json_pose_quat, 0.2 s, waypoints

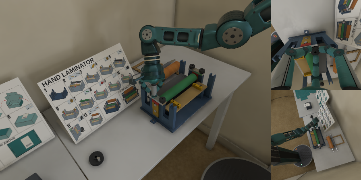R 530 190 157, 10 -12 -99, 68 -72 15, 22, tips 0 -21 152, 16 9 151, -16 9 151. Base. Camera 162 664 695, 53 -53 -66, -75 -66 -7
{"arm": {"position": [0.530, 0.190, 0.157], "rotation": [0.072, 0.926, 0.370, 0.023], "gripper": 0.022, "thumb": [0.000, -0.021, 0.152], "index": [0.016, 0.009, 0.151], "middle": [-0.016, 0.009, 0.151]}, "base": [0.000, 0.000, 0.000]}

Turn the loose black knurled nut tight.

{"arm": {"position": [0.529, 0.188, 0.157], "rotation": [0.075, 0.990, 0.120, 0.008], "gripper": 0.008, "thumb": [0.000, -0.014, 0.148], "index": [0.010, 0.004, 0.148], "middle": [-0.011, 0.003, 0.148]}}
